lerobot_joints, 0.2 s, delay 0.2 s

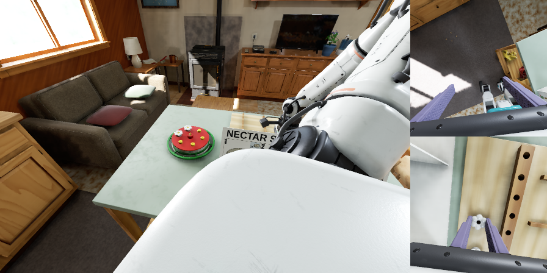R joints 29 133 -96 115 -59 29 -55, 60 -592 28, -1 0 -100, 27 -96 0, 35. L joints 145 24 -124 74 -42 99 -141, 464 177 409, 0 0 -100, 0 -100 0, 128. Torso joints 398. Base. Head -62 40. Camera 110 -75 526, 36 -68 -64, -88 -47 0
{"right_j1.pos": 28.7, "right_j2.pos": 133.0, "right_j3.pos": -95.8, "right_j4.pos": 115.0, "right_j5.pos": -59.0, "right_j6.pos": 29.3, "right_j7.pos": -54.6, "right_grip.pos": 27, "left_j1.pos": 144.9, "left_j2.pos": 23.5, "left_j3.pos": -124.0, "left_j4.pos": 73.6, "left_j5.pos": -41.9, "left_j6.pos": 99.4, "left_j7.pos": -141.3, "left_grip.pos": 100, "t1.pos": 397.5, "forward.pos": 0.0, "left.pos": 0.0, "turn_left.pos": 0.0, "pan.pos": -62.0, "tilt.pos": 40.0}

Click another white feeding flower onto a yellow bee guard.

{"right_j1.pos": 29.4, "right_j2.pos": 137.3, "right_j3.pos": -93.4, "right_j4.pos": 116.4, "right_j5.pos": -57.2, "right_j6.pos": 33.4, "right_j7.pos": -56.1, "right_grip.pos": 0, "left_j1.pos": 145.0, "left_j2.pos": 23.6, "left_j3.pos": -124.0, "left_j4.pos": 73.7, "left_j5.pos": -42.0, "left_j6.pos": 99.4, "left_j7.pos": -141.3, "left_grip.pos": 100, "t1.pos": 397.6, "forward.pos": 0.0, "left.pos": 0.0, "turn_left.pos": 0.0, "pan.pos": -61.9, "tilt.pos": 39.9}
